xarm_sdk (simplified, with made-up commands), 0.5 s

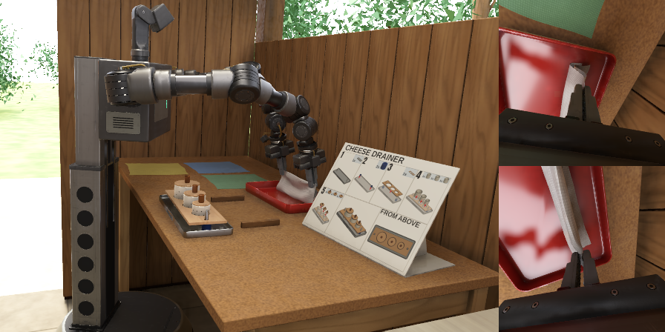R 711 -72 87, 22 12 -97, 85 47 25, 7. L 609 115 87, 22 12 -97, 85 47 25, 2. Base. Camera 522 -1693 458, -3 98 -19, 100 4 6
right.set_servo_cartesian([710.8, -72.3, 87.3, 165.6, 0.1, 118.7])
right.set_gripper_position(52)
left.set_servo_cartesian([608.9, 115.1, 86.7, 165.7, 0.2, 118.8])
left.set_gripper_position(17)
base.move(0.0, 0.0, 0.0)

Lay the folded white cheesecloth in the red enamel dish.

right.set_servo_cartesian([680.5, -87.9, 60.6, 168.5, 0.1, 118.7])
right.set_gripper_position(36)
left.set_servo_cartesian([578.8, 98.9, 60.9, 168.5, 0.1, 118.4])
left.set_gripper_position(0)
base.move(0.1, 0.0, 0.0)
